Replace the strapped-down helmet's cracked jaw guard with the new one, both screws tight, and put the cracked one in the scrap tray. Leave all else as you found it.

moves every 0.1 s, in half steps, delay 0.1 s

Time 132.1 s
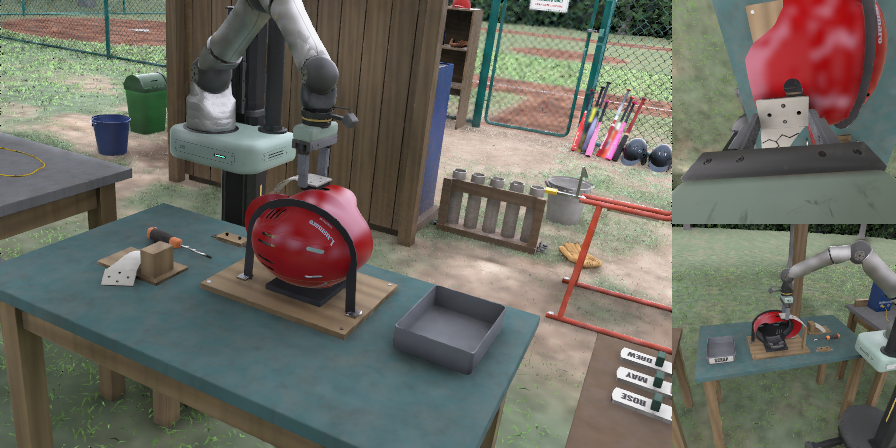C521 R494602579500600500448500414067e458508653

R500456500
R500432500
R500408500
R500408500
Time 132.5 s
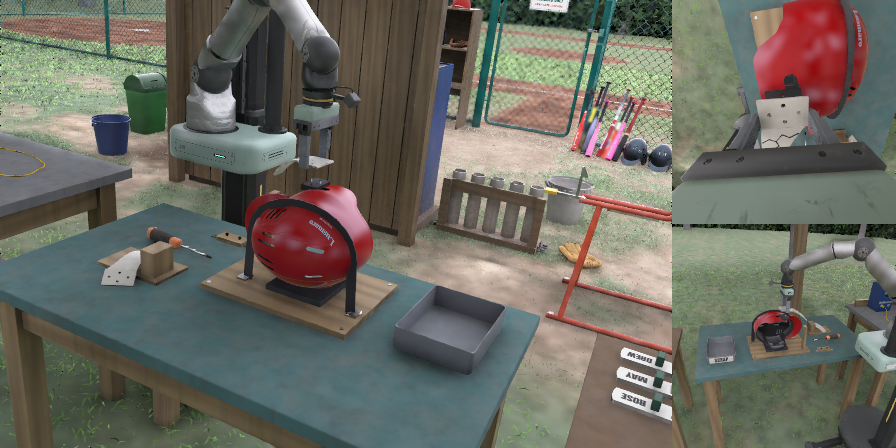C521 R494590579500600500448500414067e456505656

R500422500
R500446500
R500466500
R500484500
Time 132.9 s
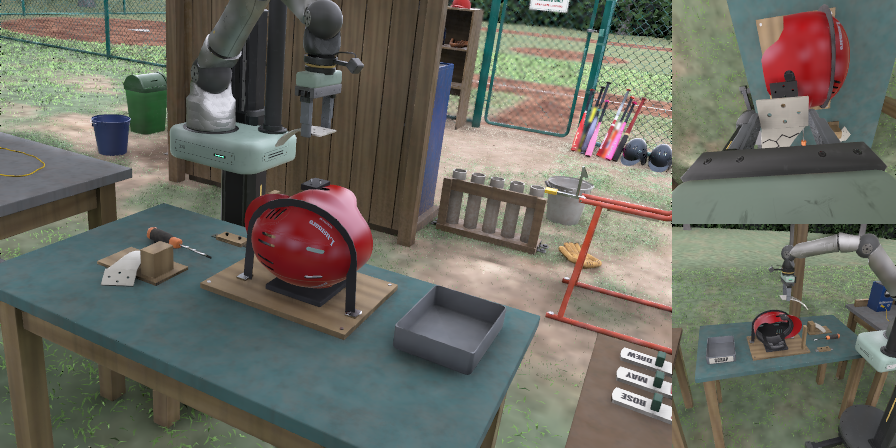C521 R494574579500600500448500414067e454501658

hold
hold
hold
B500503500
B499513500
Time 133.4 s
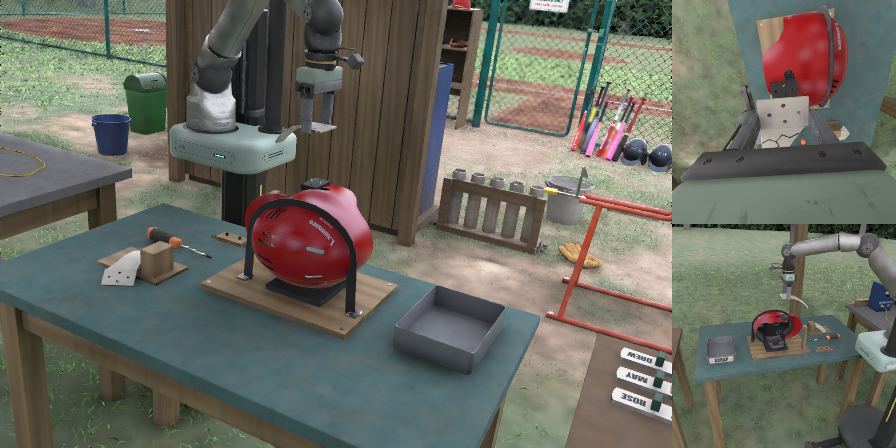C521 R495573579500600500448500414067e454501658

B499527500
B500541500
B500551500
B499557500
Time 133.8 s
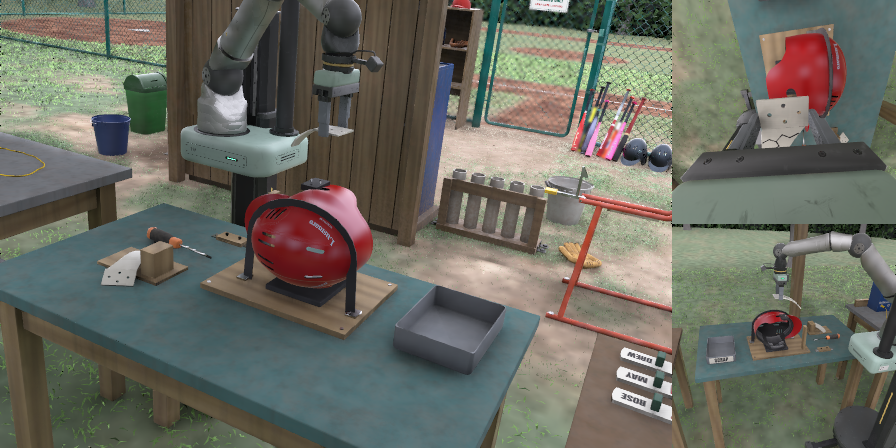C521 R506573572500600500448500414067e463501654

B499559500
B500558500
B500553500
B499544500
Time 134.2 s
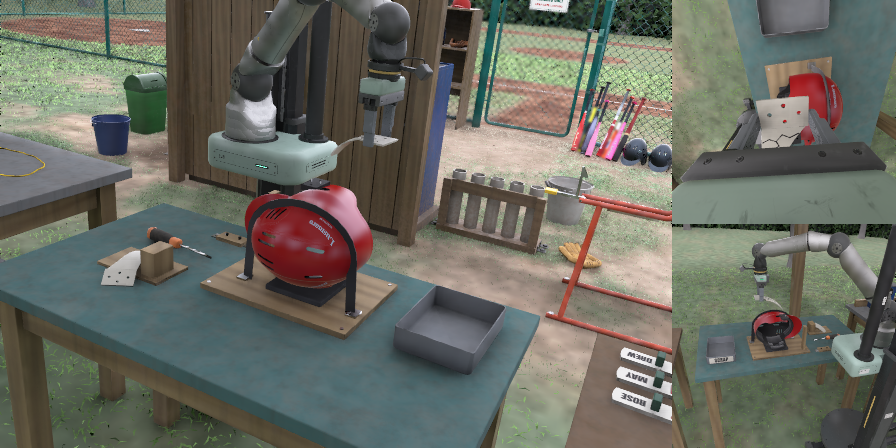C521 R529573560500600500448500414067e486501641

B499532501
B500518501
hold
hold
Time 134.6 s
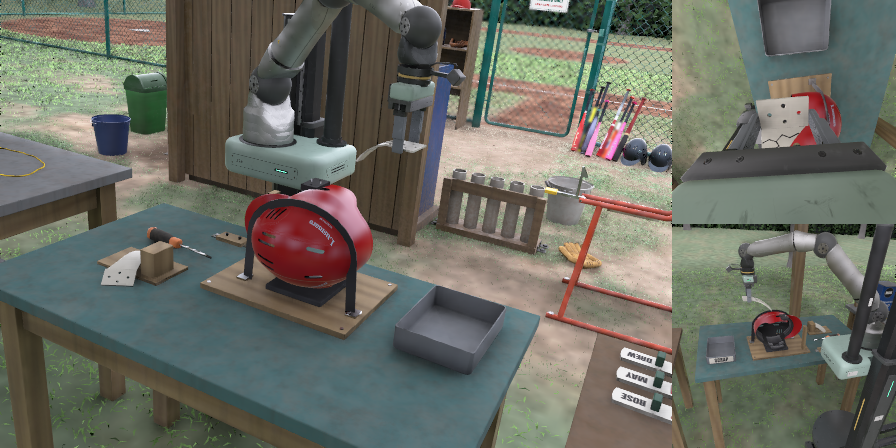C521 R540574554500600500449500414067e499501634

hold
hold
hold
hold
R515490489496474500500
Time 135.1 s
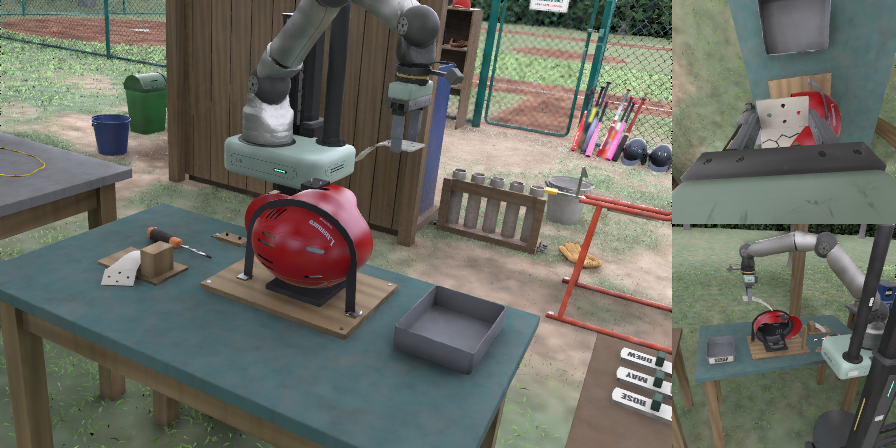C521 R539573554500600500449500414067e499501634

R533486477491446501500
R557510461488432502500
R575540448487428501500
R581560444486426503500
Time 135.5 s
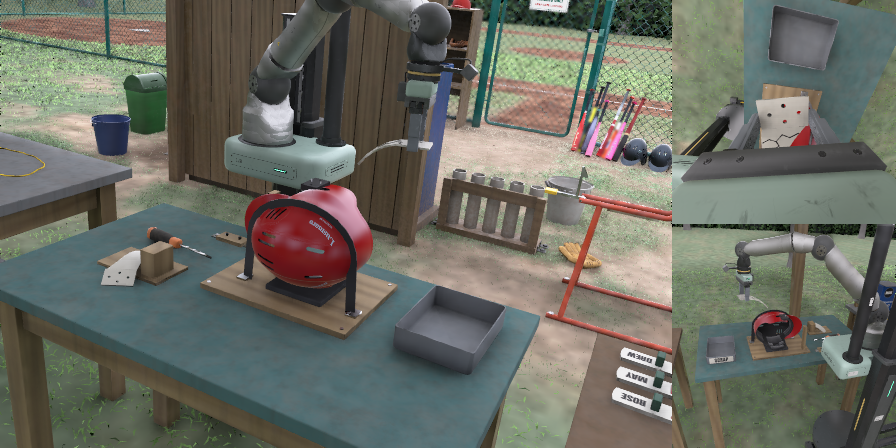C521 R546573549500600494480494402067e501505630

R574564450485424505500
R562574458484424507500
R551586465485424509500
R539596473485426511500
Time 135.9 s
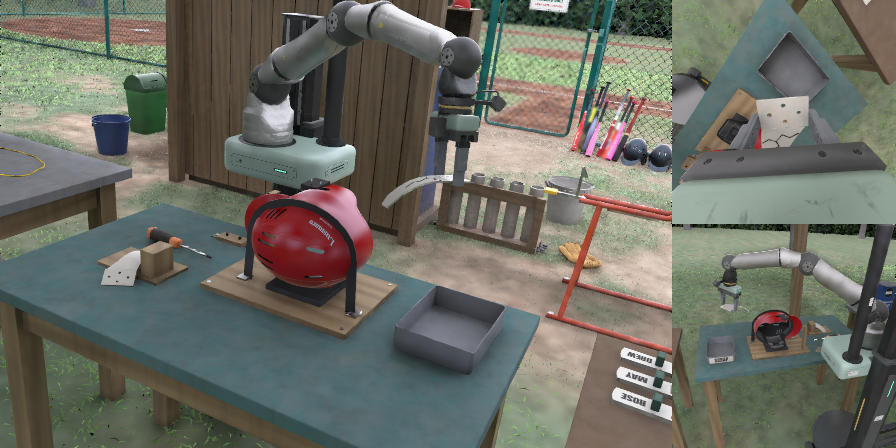C521 R561585539502599486530486406067e509522621

R528606479484426513500
R521610485483426515500
R519612486482426517500
R518612488484426519500
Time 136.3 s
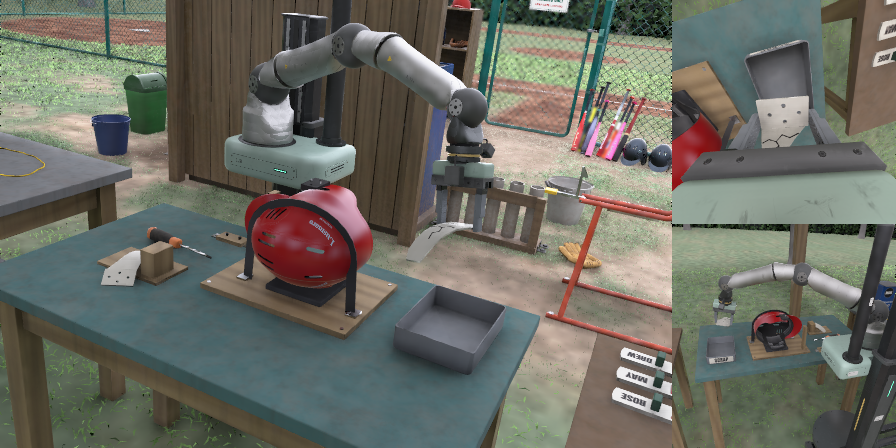C521 R569610533503597475582483445067e513533618

R518608488483430521500
R515596489484438519500
R513578490487448516500
R507552492491466511500
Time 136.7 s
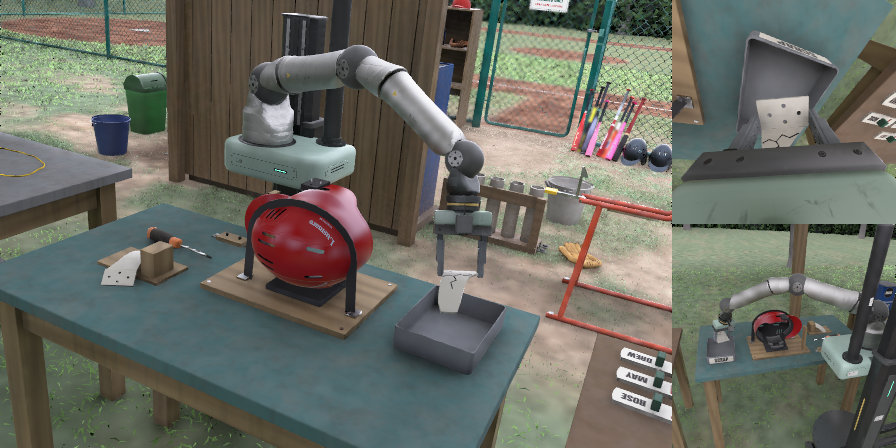C521 R573633531505594466600493496067e516545615

R504532495495480507500
R502514501498490504500
hold
hold
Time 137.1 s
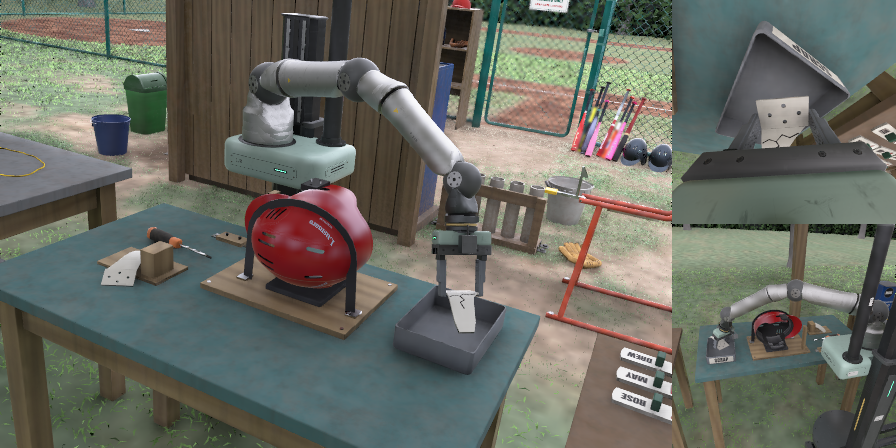C521 R574642530506593463599500515067e517550614

hold
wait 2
R498498499
hold
R498500499
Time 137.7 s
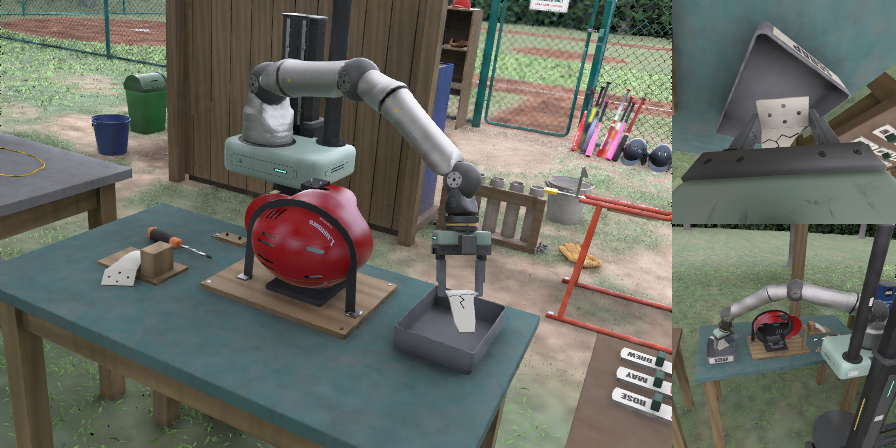C521 R574641530505593463599500515067e517550615

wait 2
R500518500
R500536500502500501500
R501550498
R500554500
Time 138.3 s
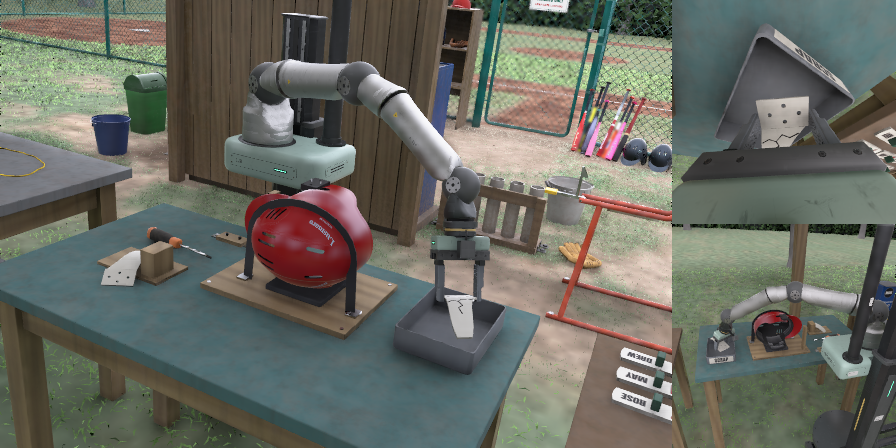C521 R574645530505593464599500515067e518553614

R500548500
R500538500
R500526500
R500516500502500501516
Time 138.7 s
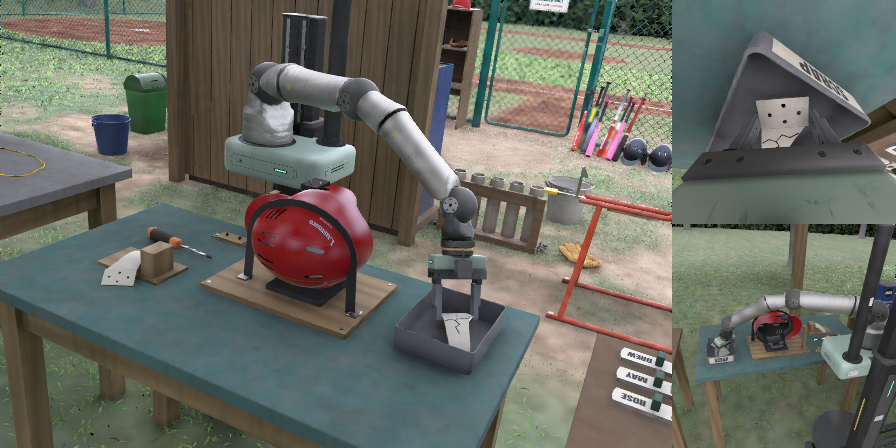C521 R574656529505593464599500515067e518562613

R500506500
hold
hold
hold
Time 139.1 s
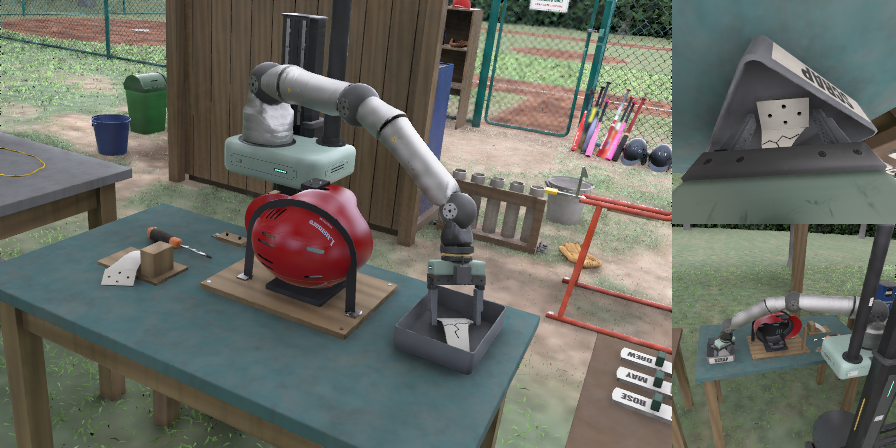C521 R574658530505593464599500515083e518565613

hold
R500484500
R500464500
R494440509
R488424519
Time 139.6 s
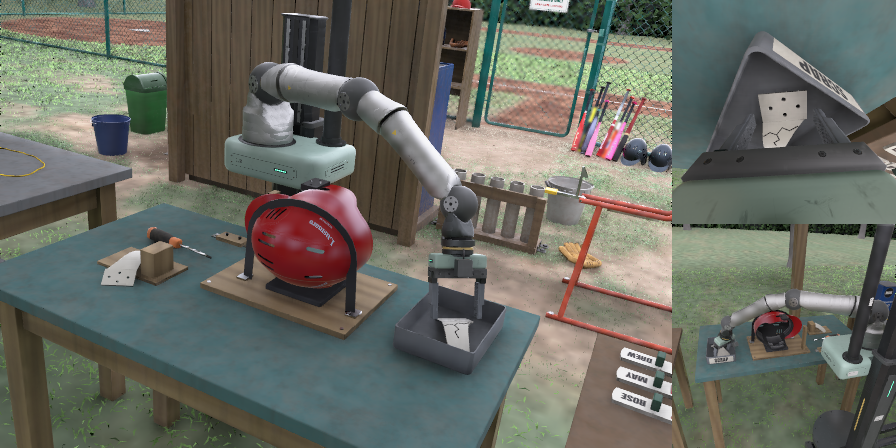C521 R574653530505593464599500515083e518561613

R481410531
R475404540
R472398543500500500500
R472398543
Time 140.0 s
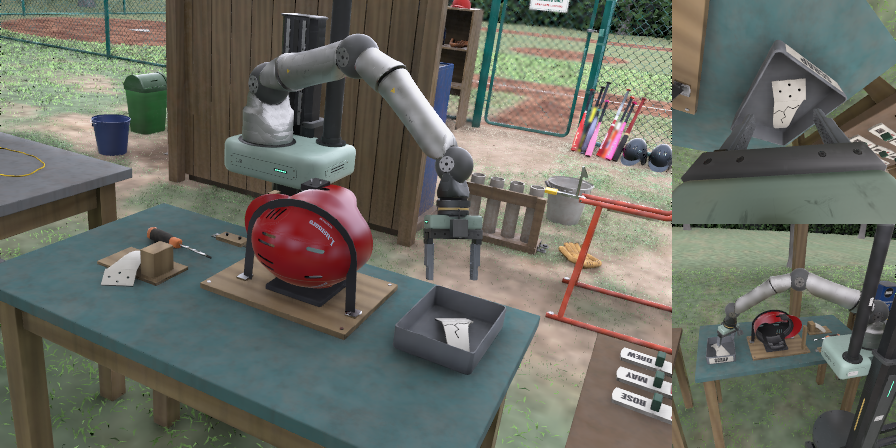C521 R569633537505593464599500515083e515537617

R472400543
R472400543
R472400543
R475404541
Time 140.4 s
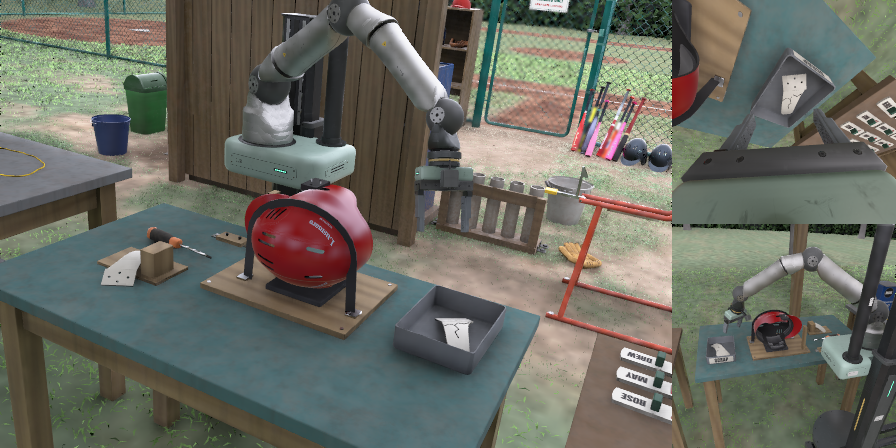C521 R563610546505593464599500514083e509515627

R477414536
R482430529
R488452519
R494472510
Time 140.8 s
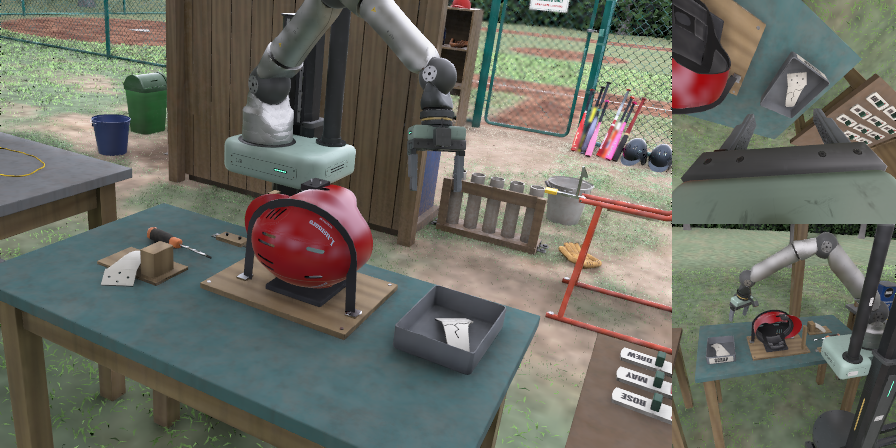C521 R558593554505593464599500514083e501501636

R496488505
hold
hold
hold
hold
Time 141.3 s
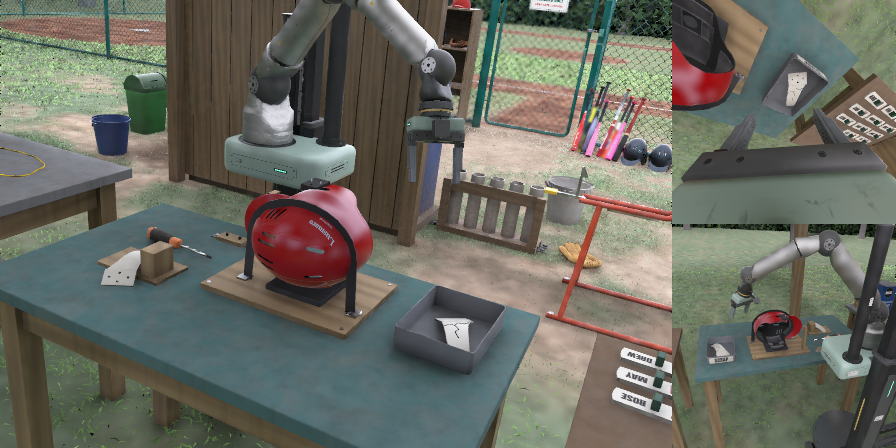C521 R557590555505593464599500514083e500498638

B500499500
B500492500
B500479500
B500465500
B501453501
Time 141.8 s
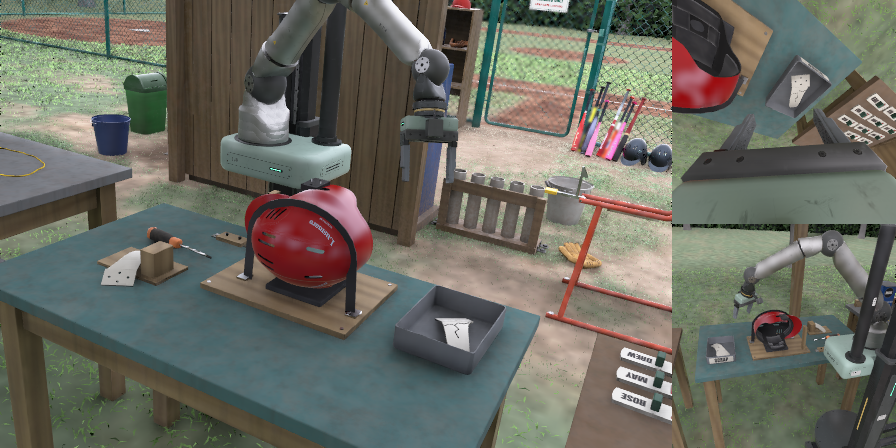C521 R552591557505593464599500514083e496499639

B501446501
B500442501
B500441500
B501445500
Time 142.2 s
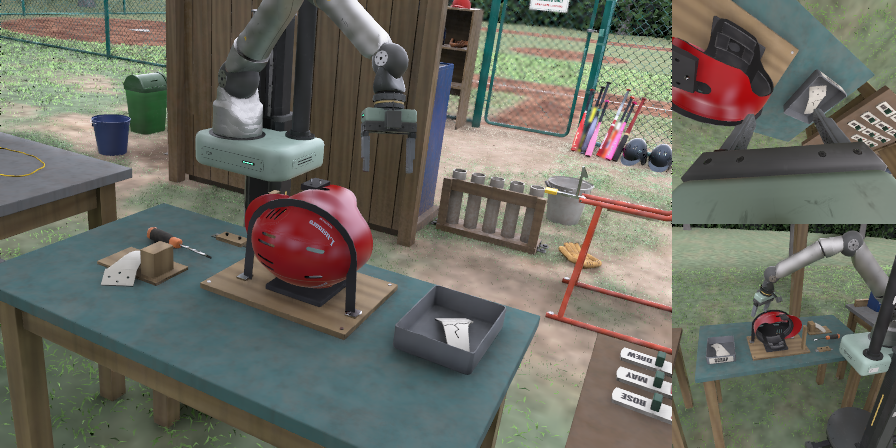C521 R531590569505593464599500515083e477499650

B501453501
B500464501
B500477500
hold
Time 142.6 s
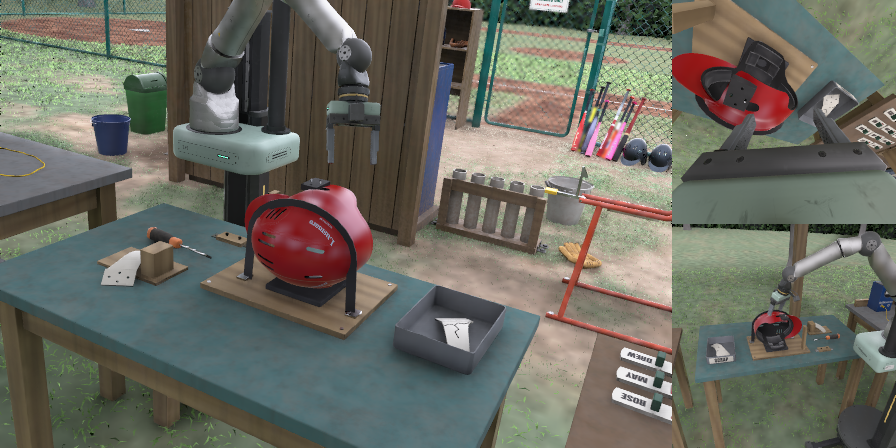C521 R514590579505593464599500515083e458498661

hold
hold
hold
hold
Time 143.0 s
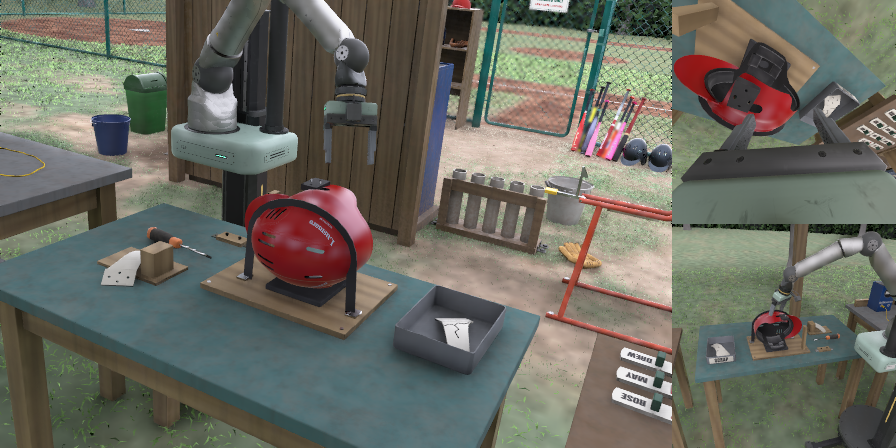C521 R514591579505593464599500515083e456499662

hold
R497474501502500501500
R489450500506500500500
R465452495511502500500
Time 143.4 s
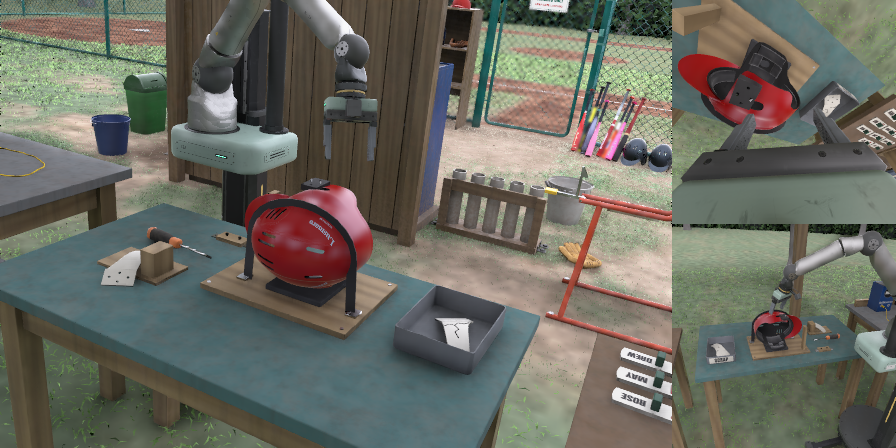C521 R514587579505594465599500515083e456498662

R438472488513502501494
R411500481513502501500
R390524479513500501500
R384538477513500501500
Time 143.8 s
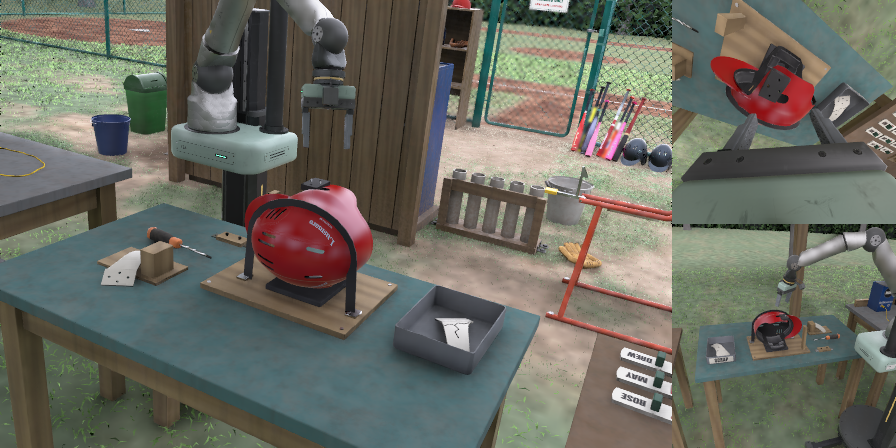C521 R498583576504596474599499513077e447495661

R382540476512502503500
R382538476512502503500
R382538478513502501500
R382538478513502501500
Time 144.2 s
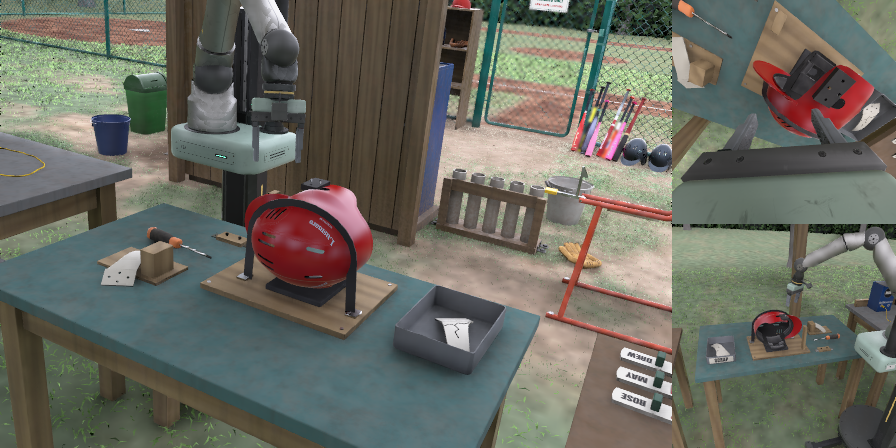C521 R472592571503598483599499512077e436495655

R382538476512502503500
R382536476512502503500
R382536478512502503500
R382536476513502501500
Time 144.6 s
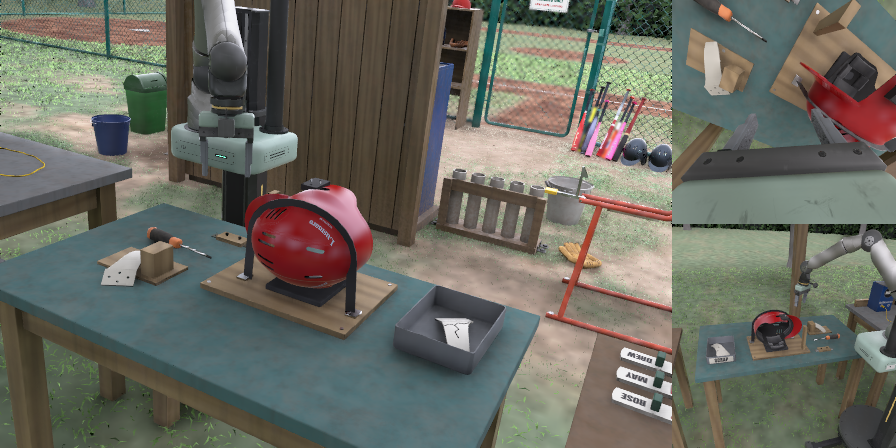C521 R445600566502600492599499511077e425498649

R384538477513500501500
R382538476512500503500
R384538477512502503500
R394544480512502503500
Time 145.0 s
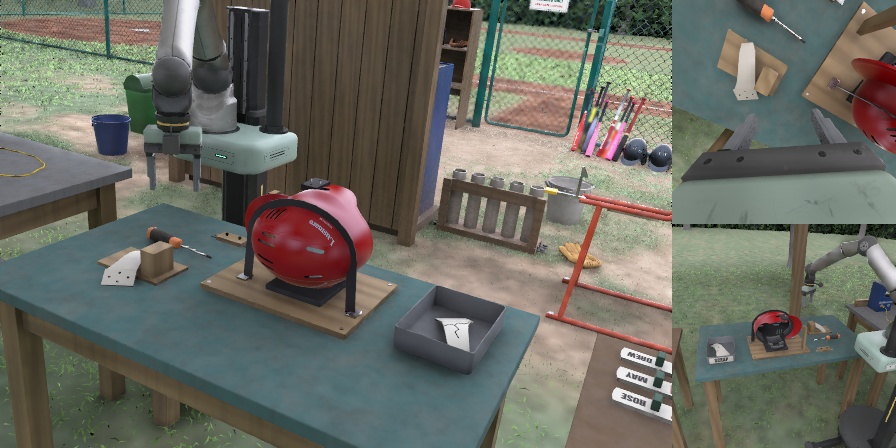C521 R420608561500600502599499510077e414505641

R402554482512502503500
R418564484512502503500
R432574487512502503500
R449586492510502502500
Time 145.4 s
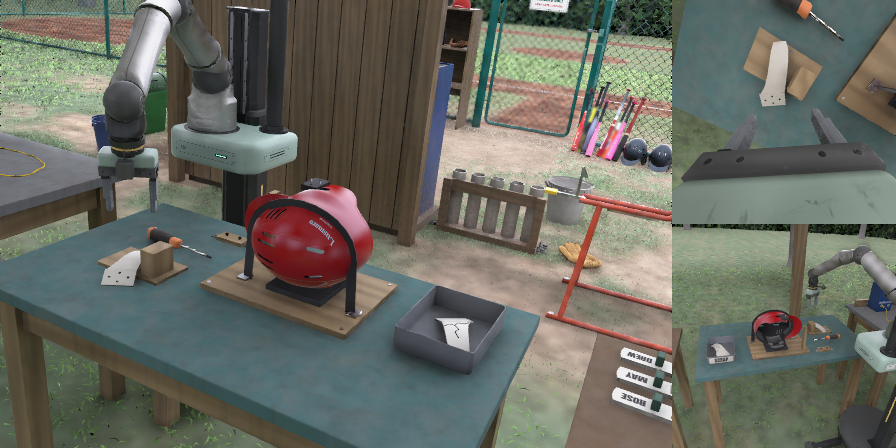C521 R400621557499599512600500509077e405518632

R463596496510502502500
R479596498510502502500
R491588501510500502500
R497564501
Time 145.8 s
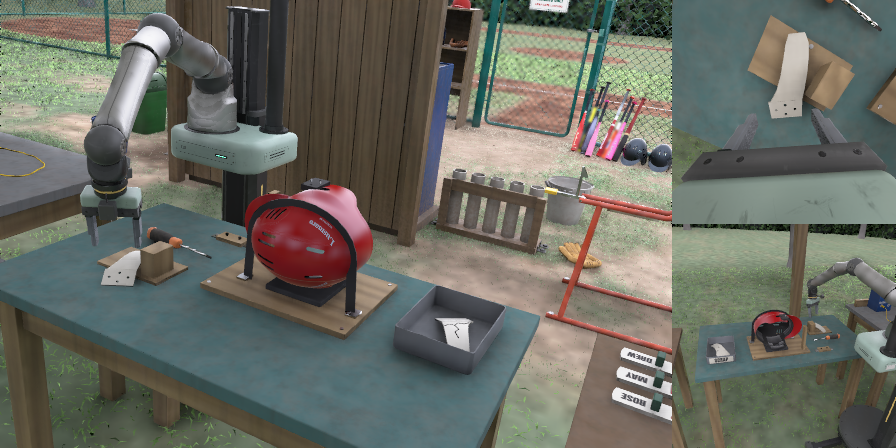C521 R392641557498598520600500507077e401536624

R502540501502500501500
R503516499
R500506500
hold
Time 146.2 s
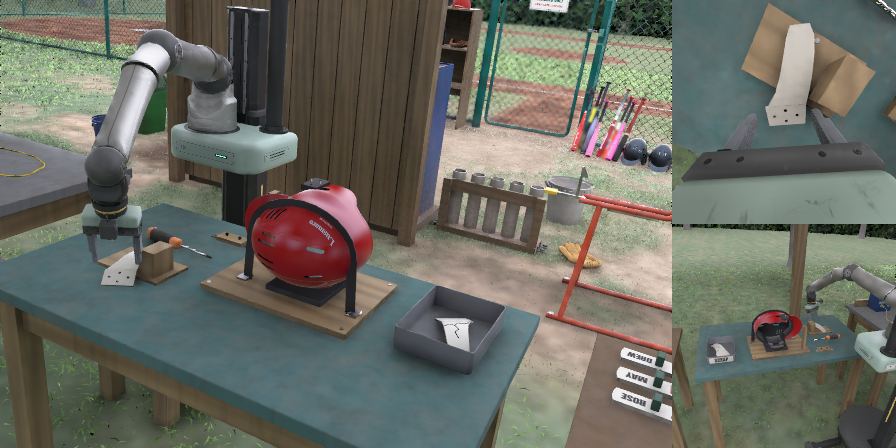C521 R392649557498598522600500508077e401544621

hold
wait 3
R503500499
hold
R503500499
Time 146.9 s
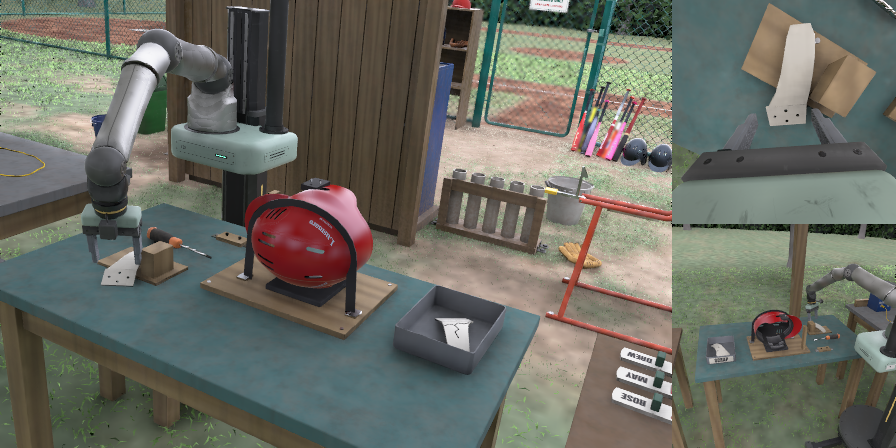C521 R392649557498598522600501508077e401544621

hold
hold
hold
R501514503
R502526505502500501500
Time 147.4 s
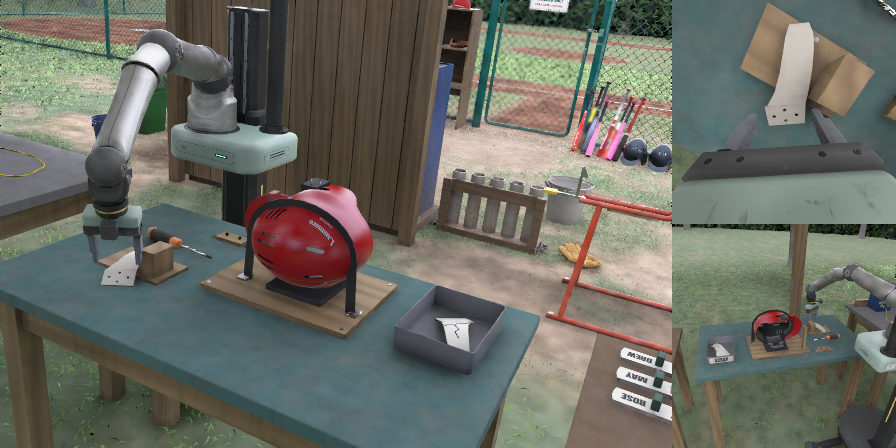C521 R393649557498598522600500508077e401544621

R504534506
R503532503
R500528500
R499522497
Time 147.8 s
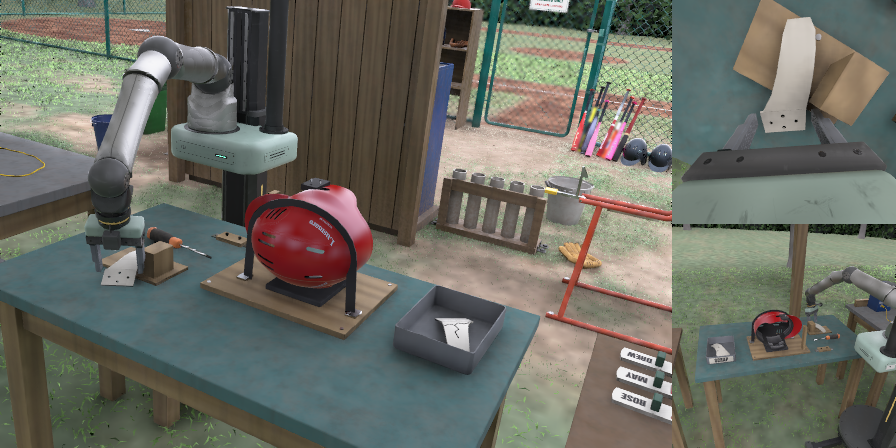C521 R393655558498597523600501508077e402549620

R500512500
hold
hold
R500500500500500500483
